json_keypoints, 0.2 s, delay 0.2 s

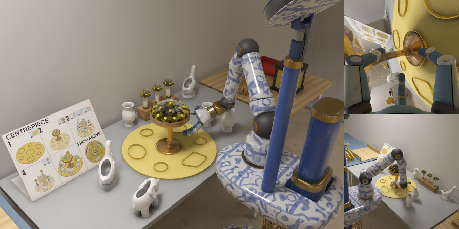R 475 25 98, 48 76 -45, -64 -5 -77, 81, tips 0 -49 147, 42 24 146, -42 24 146. Base. Camera -475 1195 1130, 56 -64 -53, -75 -66 1
{"arm": {"points": [417.9, -66.1, 152.3, 507.4, 27.1, 137.1, 442.7, 21.9, 59.7], "thumb": [0.0, -48.5, 146.6], "index": [41.7, 24.2, 146.2], "middle": [-42.2, 24.4, 146.4]}, "base": [0.0, 0.0, 0.000]}

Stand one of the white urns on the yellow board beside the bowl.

{"arm": {"points": [393.5, -103.2, 215.0, 478.2, -17.6, 162.2, 400.1, -49.0, 95.3], "thumb": [0.0, -54.0, 146.6], "index": [46.7, 26.7, 146.2], "middle": [-46.7, 26.9, 146.4]}, "base": [0.0, -0.1, 0.000]}
